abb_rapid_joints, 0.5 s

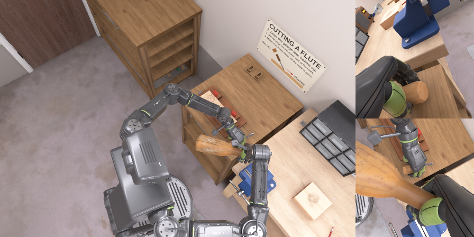R joints 90 26 -77 88 92 -88 19, 473 -55 1070, -37 -20 -91, 62 67 -40, 0, tips 14 47 121, 21 45 123, 5 43 121, -13 47 122, -27 47 108. L joints 66 35 -81 82 92 -43 -25, 536 67 882, -2 -11 -99, -45 89 -9, 27, tips -11 -24 119, 21 -63 124, 5 -68 125, -11 -74 122, -27 -67 109. Torso joints 464. Base. Camera 95 -264 2278, 14 39 -91, 93 -38 -2
T_ROB_R: MoveAbsJ [89.5,26.0,-76.8,88.3,91.6,-88.0,19.1], vmax, fine, tool0;
T_ROB_R: g_MoveTo 0.0;
T_ROB_R: Set_thumb [14.4,47.3,120.6];
T_ROB_R: Set_index [21.3,44.6,123.3];
T_ROB_R: Set_middle [4.7,42.9,121.5];
T_ROB_R: Set_ring [-12.7,46.6,121.7];
T_ROB_R: Set_little [-26.9,47.3,108.3];
T_ROB_L: MoveAbsJ [66.2,35.0,-81.5,81.6,92.2,-43.3,-25.4], vmax, fine, tool0;
T_ROB_L: g_MoveTo 26.8;
T_ROB_L: Set_thumb [-10.6,-23.9,119.3];
T_ROB_L: Set_index [21.2,-63.0,123.9];
T_ROB_L: Set_middle [5.4,-68.5,125.5];
T_ROB_L: Set_ring [-11.5,-73.5,122.5];
T_ROB_L: Set_little [-27.1,-67.3,109.3];
Set_torso [463.7];
Set_base [0.0,0.0,0.0];

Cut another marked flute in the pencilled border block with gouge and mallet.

T_ROB_R: MoveAbsJ [89.3,26.1,-76.3,87.6,92.7,-88.0,18.5], vmax, fine, tool0;
T_ROB_R: Set_thumb [24.2,81.7,99.4];
T_ROB_R: Set_index [16.7,12.8,100.6];
T_ROB_R: Set_middle [5.3,35.6,117.4];
T_ROB_R: Set_little [-26.7,46.6,108.1];
T_ROB_L: MoveAbsJ [65.3,34.4,-81.5,80.5,92.1,-42.6,-26.4], vmax, fine, tool0;
T_ROB_L: g_MoveTo 11.9;
T_ROB_L: Set_thumb [-0.5,-48.8,114.3];
T_ROB_L: Set_index [21.2,-53.1,120.9];
T_ROB_L: Set_middle [5.4,-59.4,122.5];
T_ROB_L: Set_ring [-10.5,-68.4,121.4];
T_ROB_L: Set_little [-26.7,-66.4,109.3];
Set_base [0.0,0.1,0.0];
